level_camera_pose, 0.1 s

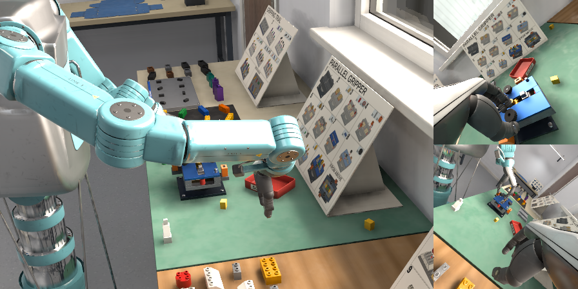R 60 639 1056, 0 100 0, -13 0 99, 18, tips 15 24 124, 15 70 126, 6 43 74. L -130 680 1383, 5 100 2, -91 5 -41, 29, tips 16 -25 124, 24 -69 126, 6 -69 125. Base. Camera 773, -3 42 91, 100 6 0
R515660514500600500487500599018t500500500i500500500m500500500 L467670596505600502409505459029t500500500i500500500m500500500 B500500500

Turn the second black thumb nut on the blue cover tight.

L468670595505600502409506459029t500499500i500503500m500501500
